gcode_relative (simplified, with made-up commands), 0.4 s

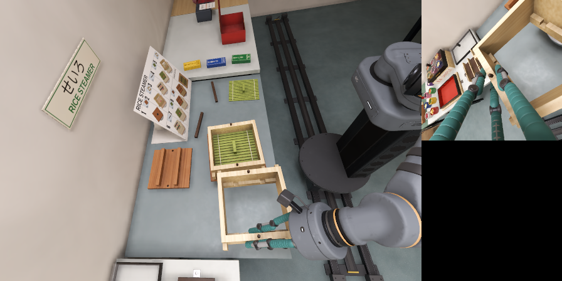R 592 542 240, 70 7 -71, 8 -100 -2, 26. Base. Camera 615 580 813, 15 -51 -85, -99 -3 -16

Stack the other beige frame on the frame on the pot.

G91 G1 X15.2 Y-75.7 Z15.3 A-0.3 B-0.2 C0.2 S0.0
